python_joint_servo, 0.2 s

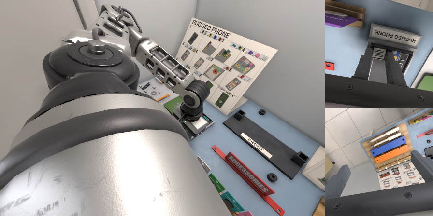R joints 0 130 43 99 -38 115 -143, 273 -297 521, 0 0 -100, 0 100 0, 110. L joints 72 79 -108 134 62 -68 73, 262 288 39, 0 0 -100, -21 98 0, 25. Torso joints 418. Base. Head 66 49. Camera 71 71 507, 26 60 -76, 92 -40 0
right.servo_j([0.009, 2.274, 0.745, 1.721, -0.658, 2.005, -2.493])
right.gripper.move(0.110)
left.servo_j([1.263, 1.381, -1.878, 2.340, 1.084, -1.189, 1.275])
left.gripper.move(0.025)
torso.move(0.418)
base.move(0.000, 0.000, 0.000)
head.move(1.158, 0.857)

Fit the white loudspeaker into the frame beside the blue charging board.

left.servo_j([1.264, 1.383, -1.877, 2.338, 1.086, -1.188, 1.270])
head.move(1.156, 0.856)
